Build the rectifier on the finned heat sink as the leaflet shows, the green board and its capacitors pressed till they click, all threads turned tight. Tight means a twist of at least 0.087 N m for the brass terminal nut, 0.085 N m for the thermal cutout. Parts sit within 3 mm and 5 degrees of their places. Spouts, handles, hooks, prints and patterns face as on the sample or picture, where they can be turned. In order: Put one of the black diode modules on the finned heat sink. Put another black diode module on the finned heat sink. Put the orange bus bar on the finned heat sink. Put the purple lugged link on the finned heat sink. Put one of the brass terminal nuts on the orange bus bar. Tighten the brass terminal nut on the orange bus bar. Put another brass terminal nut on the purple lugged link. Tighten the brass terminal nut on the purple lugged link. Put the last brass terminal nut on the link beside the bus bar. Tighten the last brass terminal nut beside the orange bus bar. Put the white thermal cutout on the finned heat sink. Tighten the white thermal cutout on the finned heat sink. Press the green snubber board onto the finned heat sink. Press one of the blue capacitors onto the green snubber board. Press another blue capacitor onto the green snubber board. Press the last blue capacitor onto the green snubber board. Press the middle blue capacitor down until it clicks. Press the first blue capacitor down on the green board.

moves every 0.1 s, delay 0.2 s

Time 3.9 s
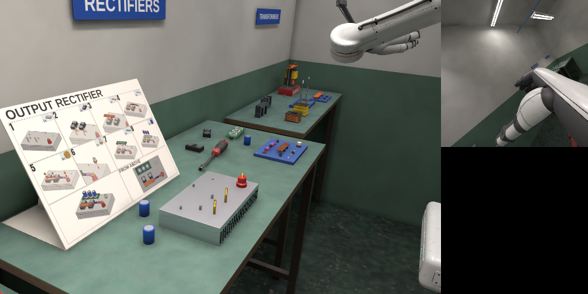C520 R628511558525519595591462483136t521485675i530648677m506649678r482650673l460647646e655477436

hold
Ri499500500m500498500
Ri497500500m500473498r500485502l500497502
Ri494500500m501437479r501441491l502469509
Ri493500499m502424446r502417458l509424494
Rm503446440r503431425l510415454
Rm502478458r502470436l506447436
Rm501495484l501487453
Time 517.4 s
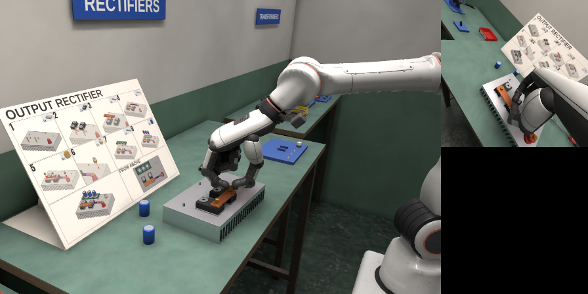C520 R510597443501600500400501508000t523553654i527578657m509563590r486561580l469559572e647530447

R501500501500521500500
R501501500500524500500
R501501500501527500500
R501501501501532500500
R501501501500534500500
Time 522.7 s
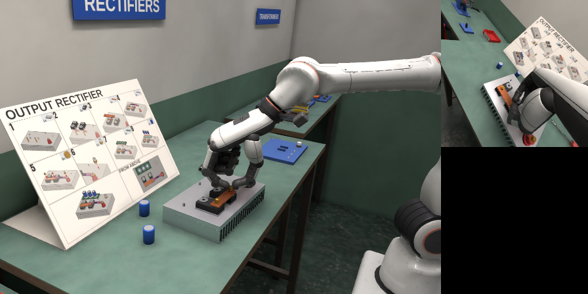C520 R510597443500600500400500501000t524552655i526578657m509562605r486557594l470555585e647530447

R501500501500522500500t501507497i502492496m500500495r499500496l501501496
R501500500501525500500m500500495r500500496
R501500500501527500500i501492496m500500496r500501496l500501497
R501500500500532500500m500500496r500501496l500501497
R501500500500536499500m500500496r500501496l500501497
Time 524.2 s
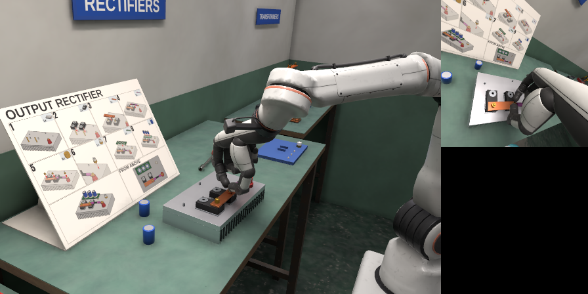C520 R511598443501600500446500584000t524551654i526581657m510562593r486558583l469558576e632529447

R501499501500467501500m499500508r500499503l501498507
R502499501500471501500m499499507r500500503
R501499501499474501500i500499499r500500503l501498504
R501498501499477502500t500499500i500500499m500501503r500500503
R500498501499479501500m500501502r500500503
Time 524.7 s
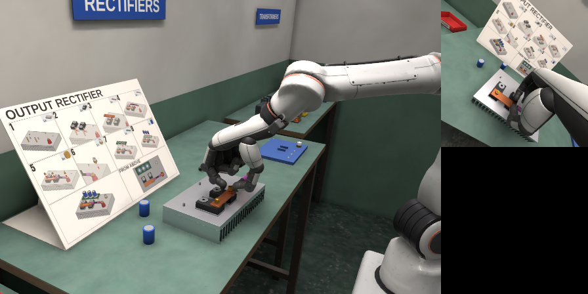C520 R511598443502600501408501539003t524549654i525585657m509561602r486557588l470556582e645530449

R500498500499481501500r499500503
R500499500499483501500r499500503
R501499501499485501500
R501499501499489500500
R500499501500493500500
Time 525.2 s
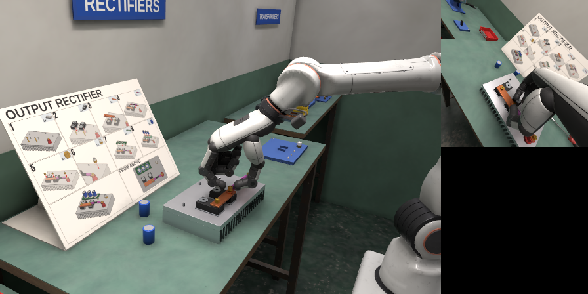C520 R511597443501600500400501502004t524548654i525586657m509561605r486557593l470555584e647530447

hold
hold
hold
R501500501499499500500t501505500i501495500
hold
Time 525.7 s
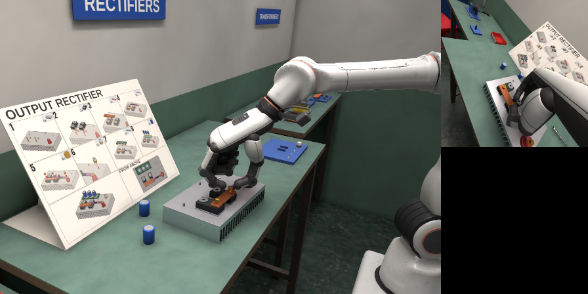C520 R510597443500600501401500490004t524548654i525586657m509561605r486557594l470555584e646530447

Rt500504500i500495500
R500499500500501500500t500503500i500495500
R500499500500504500500i500495500
R501499500500506500500t500498500i501494500
R501500501500509501500t500500499i500498499
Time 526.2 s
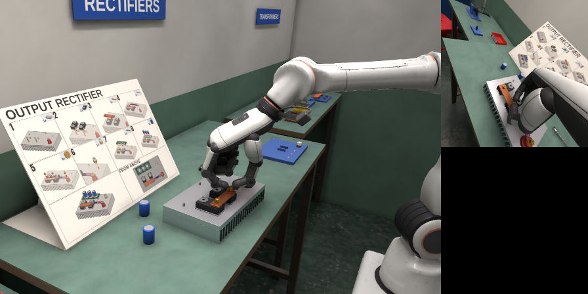C520 R511597443501600500401501489000t524553655i526580657m509562605r486557594l470555584e646530446

R501500501500512500500t501503498i501496497m500500498r500501498l500501499
R501500500500516500500m500500496r500501496l501501497
R501500500500518500500t501504499i501496498m500500495r500500496l501501496
R501500500501519500500t501505498i501495497m500500495r500500496l501501496
R501500500501521500500t501505498m500500495r500500496l500501497
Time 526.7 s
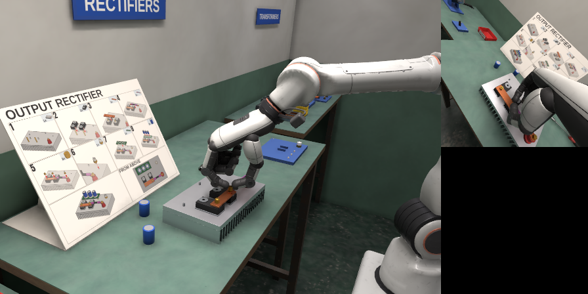C520 R510597443500600499400500510000t524553654i526578657m509562603r486557592l470556583e647530447

R501500500500523500500t501506498i501494497m500500496r500501496l500501497
R501500500500526500500i501493496m500500496r500501496l500501497
R500500500500530500500t501507497m500500496r500501496l500501497
R500500499501534499500
R500500499501532499500t501508497i501492496m500501496r500501497l500501497
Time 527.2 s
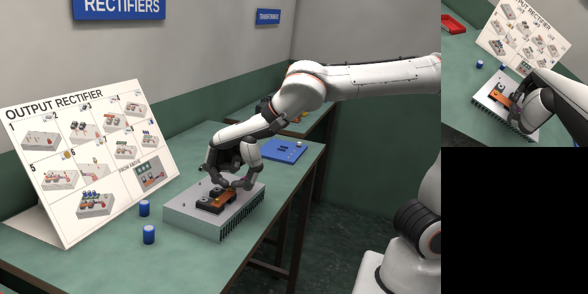C520 R511597443500600499413500549000t525553654i526578657m509562596r486558585l469558577e645530449

R500500499500530499500t501506498i501494497m500501498
R500500500500523499500t501502499i501498499m500500501r500500501l501500500
R500501500500515499500t500499500i500501500l500499502
R500501500500502499500t501498500
R500500500500490499500t500497500i499503500l500500501
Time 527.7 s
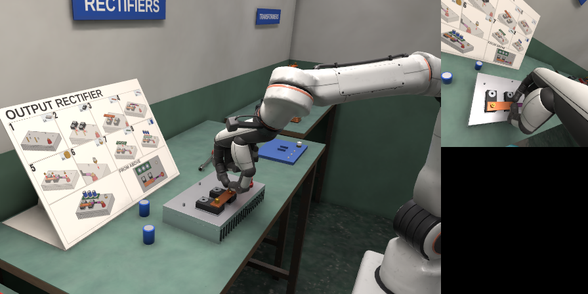C520 R511597443499600500452500588000t524553655i526579657m509563592r486559582l469559574e631529446

R501499501500479499500t500497500i500503500
R501499501500472499500t500497500i500505500m500500503r500499502l501499502
R502499501500467500500t500499500m500501505r500499503l501498504
R502499501500465501500i499502499m500500508l501498505
R502499501500467501500m500500508r500500503l501499506
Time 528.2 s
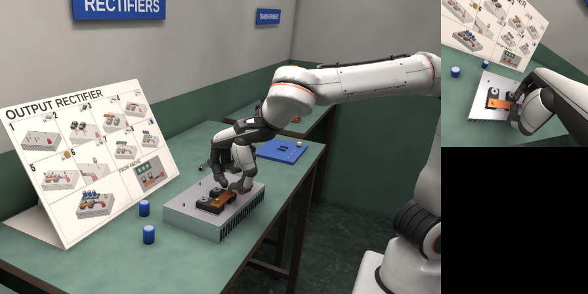C520 R510598443501600500434501575001t524550655i526583657m509562594r486558584l469558576e636529448

R501499501499472501500m500500503r500500503l501499504
R500498501499475501500i500499500m500500503r500500503
R500498501499478501500t500498500i500501500m500500503r500500503l500500502
R501499501499479501500r500500503
R501499501499480501500t500499500r500500503
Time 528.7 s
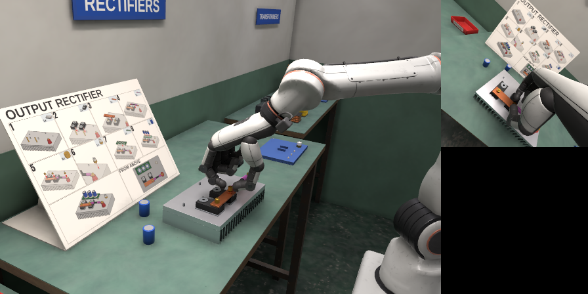C520 R511598443502600501404501528003t524549655i525585657m509562602r486557589l470555583e646530448

R501499501499483501500
R501499501499486501500
R501499500499489501500
R500499500500493500500
R500499501500496500500
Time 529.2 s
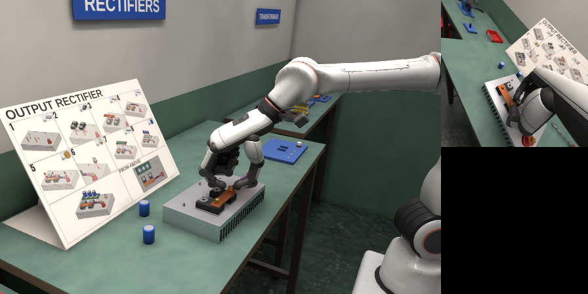C520 R511598443500600500400500494005t524548655i525586657m509562605r486557593l470556585e647530447

R501500501
hold
hold
hold
R501499500t500505500i500495500
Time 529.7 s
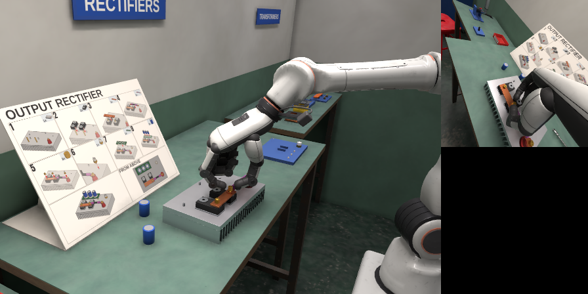C520 R511598443500600500401500486005t524548655i525586657m509562605r486557593l470556585e646530446

R502499500500499500500
Rt500505500i500495500
R501499501500501500500t500503500i501495500
R500499501500504500500t500503500i501495500
R500499501500507500500t500503500i500499500
R501500501500510500500t501500499i500498499
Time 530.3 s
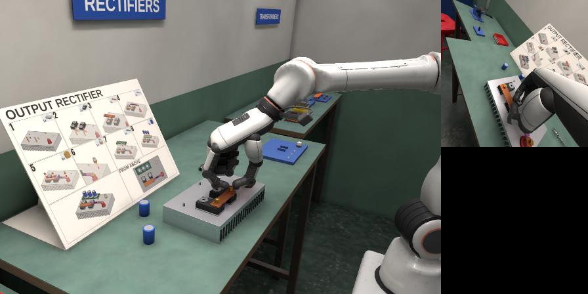C520 R511597443500600500401500487000t524554655i526580657m509562605r486557593l470556585e646530446

R501500500500513500500t501503497i501496497m500500498r499500498l501500498
R501500500500516500500m500500495r500500496l501500496
R501500500500518500500i501495498r500500496
R501500500500521500500t500504499i500495498m500500495r500500496l501500496
R501500500500522500500t501505498i501494497m500500496r500501496l500501496
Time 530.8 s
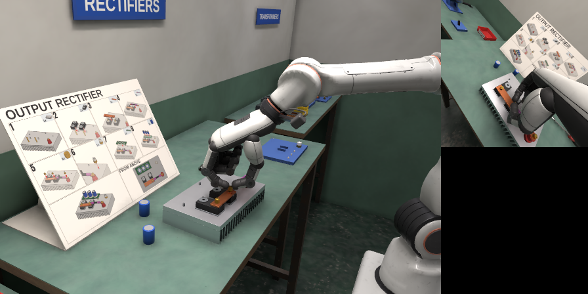C520 R511597443500600500401500511000t524554654i526580657m509562602r486557590l470556582e648530447

R502500500500524500500m500500496r500501496
R502500500500527500500t501506497i501493496m500500496r500501497l500501497
R501500500501532500500i501492496m500500496r499501497l500501497
R501500500501535499500t501507497m500500496r499501497l501501497
R501500500500534499500m500501496r499501497l500501497
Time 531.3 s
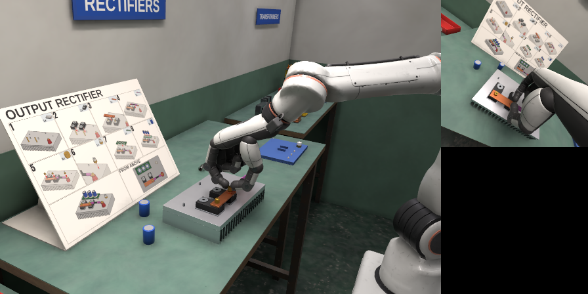C520 R511597443499600499416500554000t525554654i526580657m509562595r486558584l470557577e645530449

R501500500500531499500t501505498i501494497m500501498
R501500500500525499500t500502499i500498499m500500501r500500501l500500501
R500500500500516499500t500499500i500501500m500499503
R501500500500503499500t500498500i500502500
R501500501500490499500t501497500i500503500m500500501
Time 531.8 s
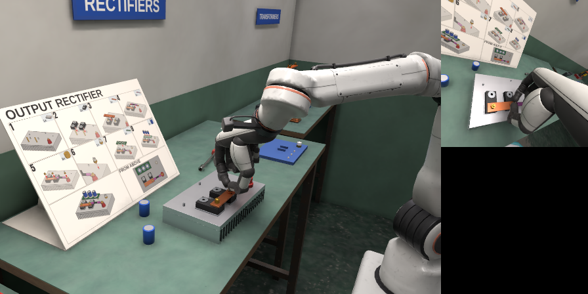C520 R511598443499600500457500590000t524554654i526580657m509563592r486558582l469558574e631529446

R501500501500479499500t500497500
R501499501500472500500i499503500m500500502r500499502l501499502
R501499501500467500500t500498500m500499506r500501505l501498505
R502499501500465501500i500501499m500500508r500500505l501498505
R501499501499467501500m499500507r500500505l501499506
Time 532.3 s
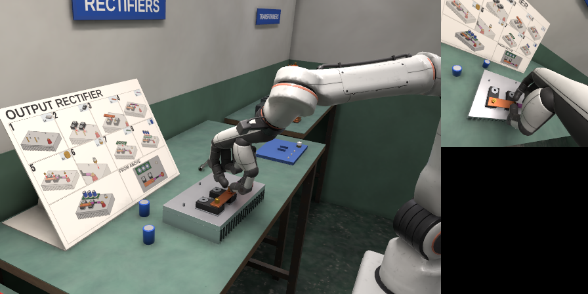C520 R511598443501600500432500573001t524551654i525584657m509562595r486558584l469557576e636529447

R501498501499471501500m499500503l501499503
R501498501499475501500m500500503r500500503l500500503
R501499501499477501500t500498500i500501500m500500503r500500503l500500502
R501499501500479501500
R501499501500480501500r500499502
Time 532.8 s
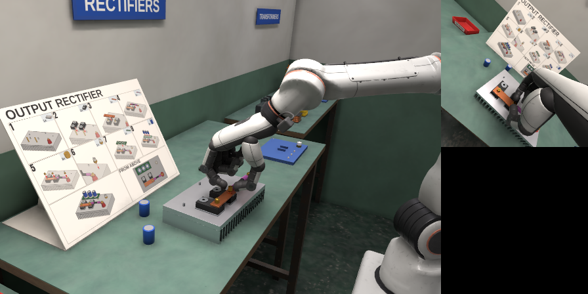C520 R511598443501600500404501527002t525549654i526584657m509561603r486558591l470555583e646530448

R500498501499482501500
R500499501499486501500i499500500
R500499501499490501500
R501499501499493500500
hold
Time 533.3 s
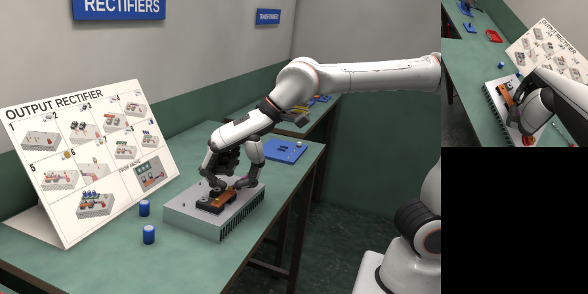C520 R511598443500600501400500495004t524548654i525585657m509561605r486557594l469555584e647530447

R501500500500499500500
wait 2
R500499501
hold
Rt500503500i500497500
R501499500500499500500t500505500i501495500
R500499500i501495500
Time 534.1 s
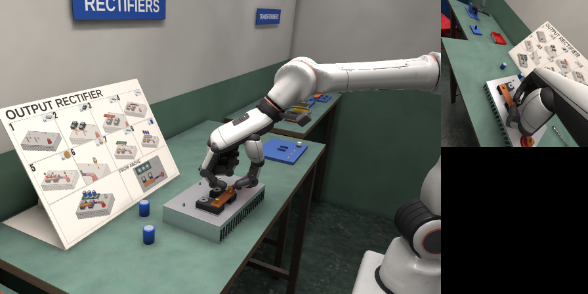C520 R511598443500600500400500490005t524547654i525585657m509561605r486557594l469555584e647530447

Rt500504500i501495499
R500500501500501500500i500495500
R501500501500504500500t500503500i500495500
R501500500500506501500t500499500i500500499
R501500500500509501500t500502498i500498498m500501499r500500499l501500499
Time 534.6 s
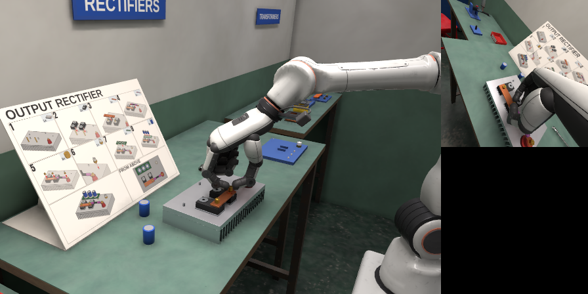C520 R511597443501600500400501491000t525553655i526579657m509561605r486557594l469555584e646530447

R501500501500512500500t501505497i501495497m500500496r500500496l501501496
R501500501500516500500t501503498i501496498m500500495
R501500501500519500500t501504498i501495498m500500495r500500496l501501496
R501500500500520500500m500500495r500500496l500501497
R501500500500521500500t500505498i500494497m500500496r500500496l500501497
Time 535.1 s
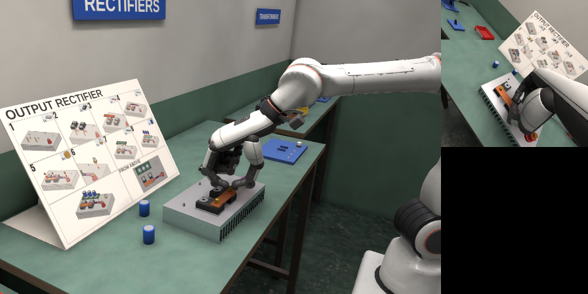C520 R511598443500600500401500514000t525553654i526579656m509562601r486557590l470556581e648530447

R501500500500524500500i501493497m500500496r500501496l500501497
R501500500500527499500t500506497m500500496r500501496l500501497
R501500500500531499500m500500496r500501496l500501497
R501500500500534500500i501493496m500501496r499501497l500501497
R501500500500533500500
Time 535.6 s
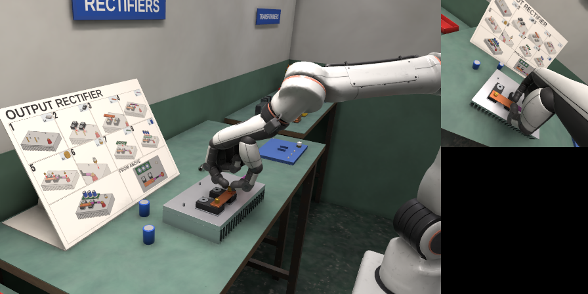C520 R511598443500600499417500556000t524553654i526579657m509562594r486558584l469558576e644530449

R501500500500530499500t501505498i501494497r500501499
R501500500500524499500t500502499i500498499m500500501l500500501
R501500499500516499500t500499500i500501500m500499502r500500501
R501500500500502499500t500498500i500502500r500499501
R500500500500490499500t500497500i500502500
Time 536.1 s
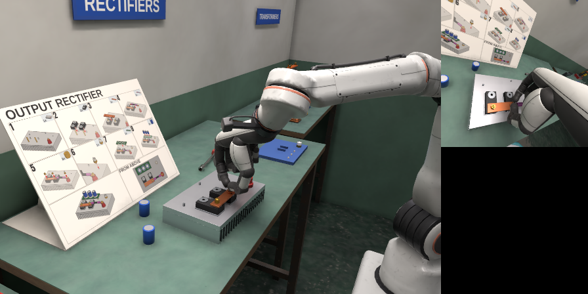C520 R511598443499600500457500590000t524553654i526579657m509563591r486559581l469559574e631529446

R501499501500480499500t500497500i500503500
R501499501500473499500i499504500m500500504r500499503l500499502
R502499501500467500500m500500508r500497504l501497506
R501499501499464501500m500500509r500499508l501498506
R501499501499467501500m500500503l500500504
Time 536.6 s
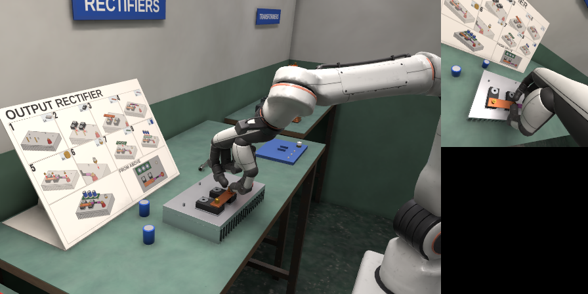C520 R511598443501600500432501574001t524550654i525583657m509562595r486557584l468558576e635529447

R501498501499471501500m500500503r500501505l501500502
R501498501499475501500m500500503l501500502
R501498501500477501500r500500502
R501499501500479501500m499501503r500501502l500500502
R501499501499481501500l500499502
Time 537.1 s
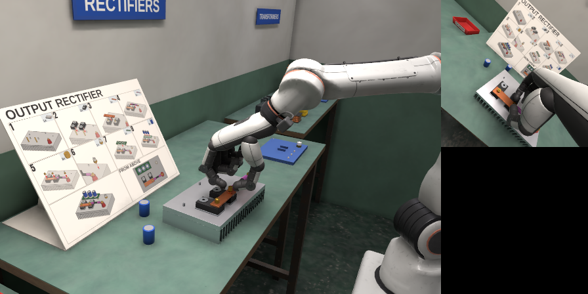C520 R511598443502600500404501527002t524549654i525585657m509561603r486557592l470556582e646530448

R501499501499483501500
R500499500499486501500t500502501i500497500m500500501
R500499500499489501500t501504501i501494500
R501499501499493500500t501504500
R501499501499497500500t500504500i501494500
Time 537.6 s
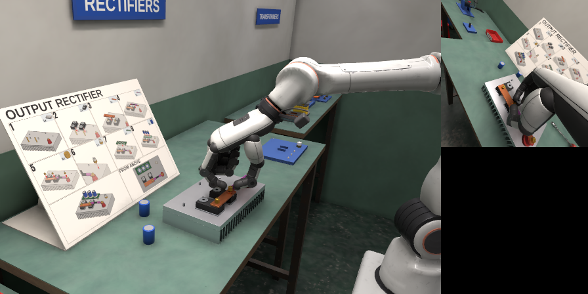C520 R511598443500600501400500495001t524550655i525584657m509561605r486557594l470556584e647530447

Rt500503500i501494500
Rt500499500i500499499
R501500501500500500500t500502498i500497497m500500499r499500498l501500499
Rt501505496i501494495m500500495r499500496l501501496
Rt501504498i501496498r500500496
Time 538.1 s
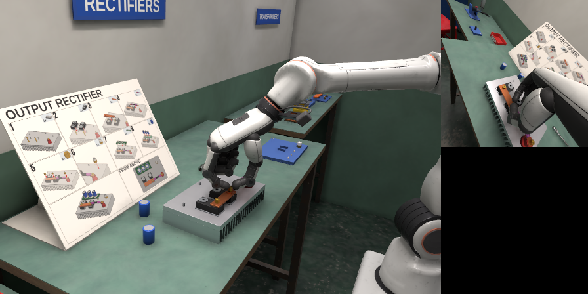C520 R511597443500600500400500490000t525553655i526579657m509561605r486557594l470556584e647530446

R501499501500503500500t501504498i501495498m500500495r500500496l501501496
R501499500500506500500t501505497i501495497m500500496r500500496l500501497
R501499500500509500500t501506497i501493497m500500496r500500496l500501497
R501499501500512500500t501507497m500500496r500501496l500501497
R501499501500516501500m500500496r500501496l500501497
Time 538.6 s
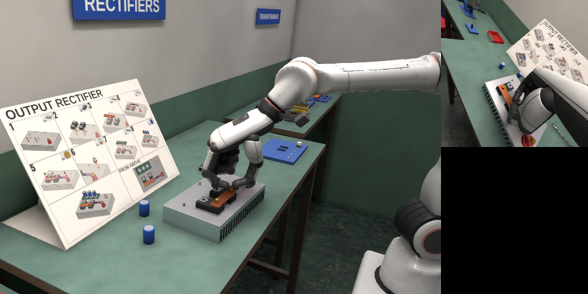C520 R511598443501600500400501496000t525553654i527579657m509562598r486557587l470557579e647530447

R501500501500518501500i501492496m500500496r500501496l500501497
R501500500500520500500m500500496r500501496l500501497
R501500500500522499500
R501500500500524499500m500502498r499502498l500501498
R501500500500526500500
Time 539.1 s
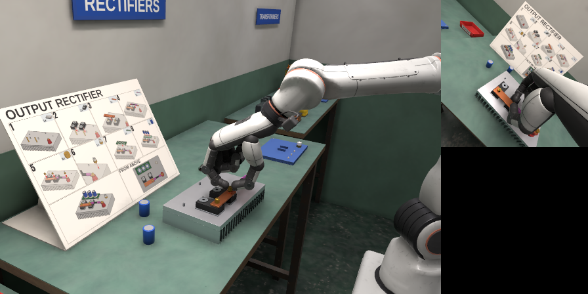C520 R511598443500600499404500529000t525553655i526579657m509562591r486559581l469559574e648530448

R501500500500530500500
R501500500500535500500
R501500500500534499500
R500500500500531499500t501506497i501494497m500500499r500501499
R500500500500523499500t500502499i500498499r500501500
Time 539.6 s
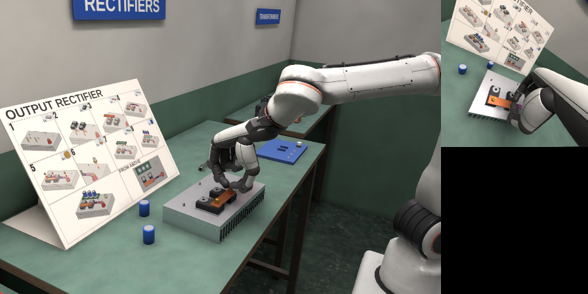C520 R511598443499600499434500575000t525553655i526578657m509564590r485560580l468560572e639529448

R501500499500515499500t500499500i500501500m500500501r500499500
R501500500500502499500i500502500m500500501r500499500
R501500500500491499500t500497500i500502500
R501500501500480499500t500497500i499503500
R501499501500472499500t500497500i499504500m500499504r500499503l500499502
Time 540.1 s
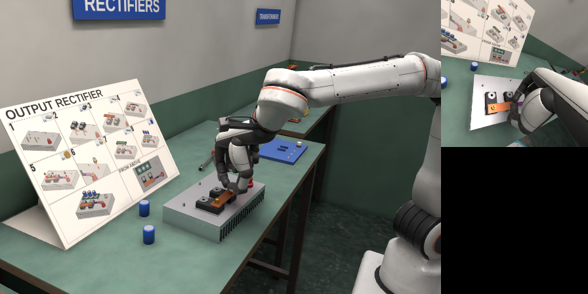C520 R511598443499600500456500590000t524552655i526580657m509564590r486560580l468560572e629529446

R501499501500467500500m500499508r500499505l501496504
R501498501500465501500m500499510l501497508
R502499501499467501500i500500499m500500506r500499509l501499504
R502498501499470501500m500501505r500499507l501500503
R500498501499475502500m500500503r500499506l501500502
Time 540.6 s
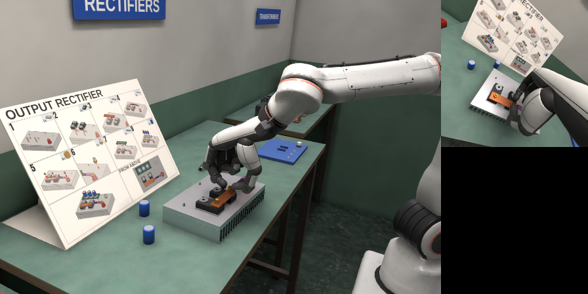C520 R511598443502600501415501553003t524549655i525585657m509562599r486558585l469556578e641529449

R500499501499477502500t500499500i500501500m500500503r500500503l500500504
R501499501499479501500m500500503r500500503l500500502
R501499501499481501500l500500502
R501499500499483501500l501500502
R501499500500486500500
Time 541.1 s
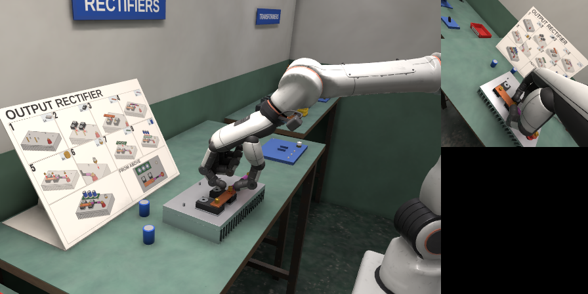C520 R511598443501600500401501511004t524548655i525585657m509562604r486557593l469556582e647530448

R500499501500489500500l501499501
R500499501499493500500
hold
R501499500499499501500
hold
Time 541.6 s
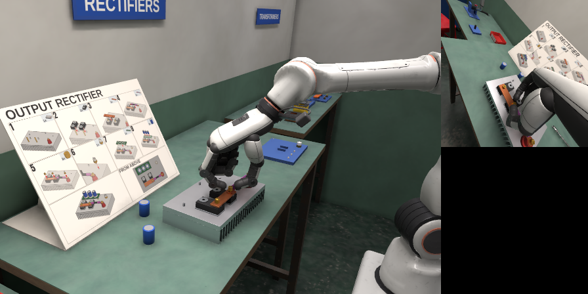C520 R511598443501600500400501490005t524548655i525586657m509562605r486557594l470555584e646530447

R501499501500500500500
hold
hold
R501500500500499500500t500503500i500497500
Rt500505500i500495500
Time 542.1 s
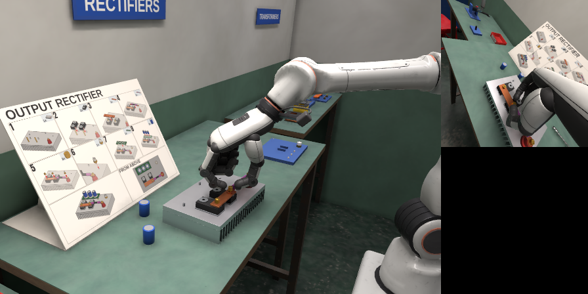C520 R511598443500600500401500490005t524548655i525586657m509562605r486557594l470555584e647530446

Ri500495500
R501499501500501500500t500504500i501495500
R501499501500504500500t500503500i501495500
R501499501500506500500t500503500i500499500
R501500501500509500500t500499500i500498499
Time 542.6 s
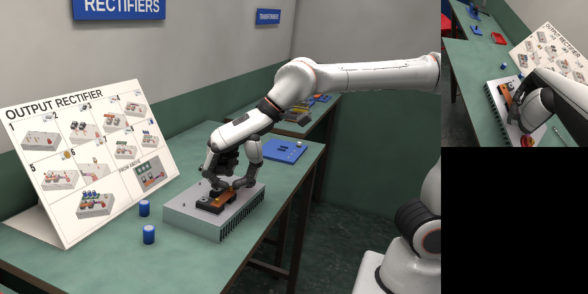C520 R511598443500600500400500490000t524553655i526580657m509562605r486557594l470555584e647530446

R501500500500513500500t501502498i501496497m500500499r500500498l500500499
R501500500500516500500i501495497m500500496r500500496l500501497
R501500500500518500500t501503499m500500495r500500496l501500496
R501500500500520500500t501503499i501495498m500500495r500500496l501501496
R501500500500522500500t501504498i501494497m500500496r500500496l501501497
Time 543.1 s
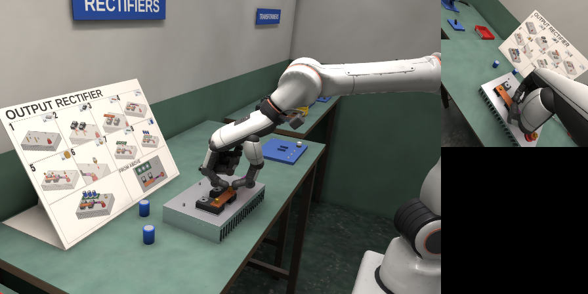C520 R511598443500600499401501513000t525554654i526579657m509562602r486557591l470556582e648530447

R501500500501524500500m500500496r500500496l500501497
R501500500501526500500t501505498i501493497m500500496r500501496l500501497
R501500500500531500500t500506497i501492496m500500496r500501496l500501497
R500500500500535500500m500500496r500501496l500501497
R500500500500534499500t500507497m500501496r499501497l500501497
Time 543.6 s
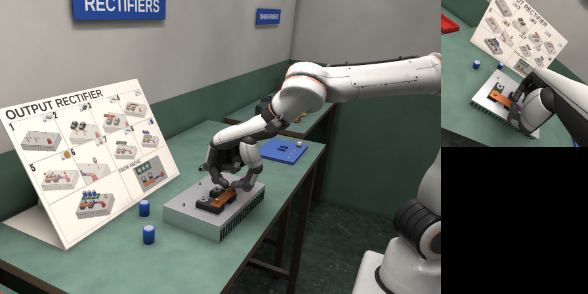C520 R511598443500600499417500555000t525554654i526579657m509563595r486557585l470558577e645530449

R500500500500530499500t501505498i501494497
R500500500500524499500t500502499i500498499m500500501r500500501l500500501
R500500500501516499500t501500500i500501500
R500500500500502498500t500499500i500502500m500499502
R501500500500490498500t501498500i500503500r500500501
